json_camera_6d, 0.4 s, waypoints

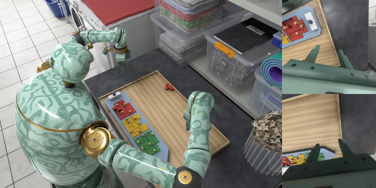R 228 170 973, 6 67 74, 55 60 -58, 60. L -95 -146 1279, 7 67 74, 2 -74 67, 60. Base. Camera 1014, -7 -67 -74
{"right": {"position": [0.228, 0.170, 0.973], "rotation": [0.836, -0.438, 0.330, 0.545, 0.602, -0.583], "gripper": 0.060}, "left": {"position": [-0.095, -0.146, 1.279], "rotation": [-0.998, 0.032, 0.061, 0.018, -0.740, 0.673], "gripper": 0.060}, "base": [0.000, 0.000, 0.000]}

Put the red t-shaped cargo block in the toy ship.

{"right": {"position": [0.227, 0.169, 0.973], "rotation": [0.836, -0.439, 0.329, 0.545, 0.601, -0.585], "gripper": 0.060}, "left": {"position": [-0.096, -0.146, 1.279], "rotation": [-0.998, 0.032, 0.062, 0.018, -0.739, 0.674], "gripper": 0.060}, "base": [0.018, 0.046, 0.075]}
